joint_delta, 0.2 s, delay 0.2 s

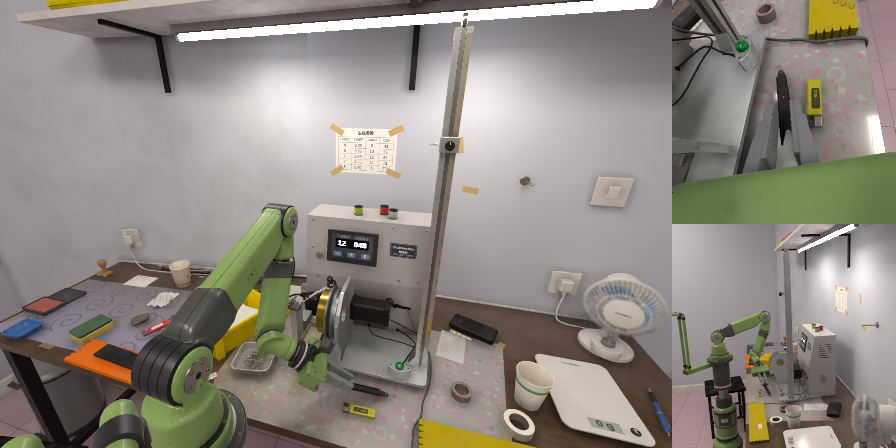R joints -41 65 138 -143 76 3, 340 54 42, 71 -41 -58, -50 -87 0, 16. Camera 45 -399 666, 45 82 -36, 88 -48 0

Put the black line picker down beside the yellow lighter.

R474525427610431490484
